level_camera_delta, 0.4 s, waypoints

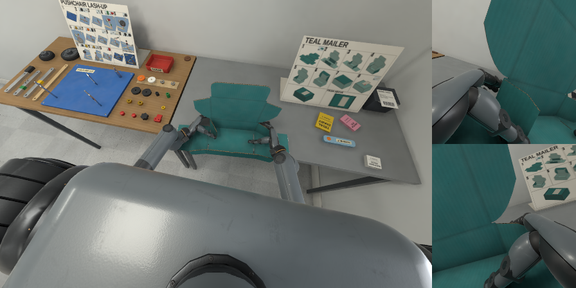R 198 629 354, -69 51 51, 48 -20 85, 94, tips 18 -10 122, 28 95 127, 6 105 125, -18 105 121. L -8 630 392, 92 39 5, -8 31 -95, 96, tips 26 15 121, 29 -104 124, 6 -107 125, -18 -107 121. Base. Head 12 66. Camera 1455, 0 91 42, 100 0 0

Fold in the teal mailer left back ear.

R498508500500500500502t493498498i500501499m500500500r500500500 L498495500503501502500t487492502i500498500m500500500r500500500 B500500500
